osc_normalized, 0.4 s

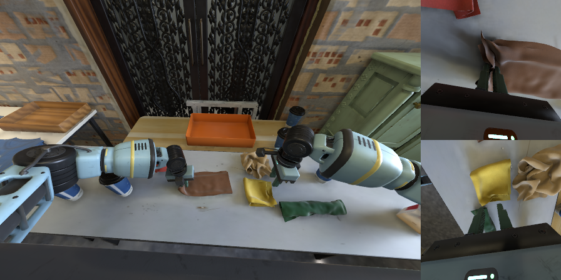R 446 -226 143, 0 0 -100, 100 -1 0, 28. L 473 144 13, 1 -4 -100, 11 -99 4, 10. Base. Head 3 45. Camera 160 4 630, 71 4 -71, 5 -100 0

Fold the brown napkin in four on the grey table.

[0.000, 0.000, 0.000, 0.000, 0.000, 0.000, 0.49, 0.007, -0.031, -0.006, -0.004, 0.012, 0.001, 0.87, 0.000, 0.000, 0.000, 0.000, 0.000]
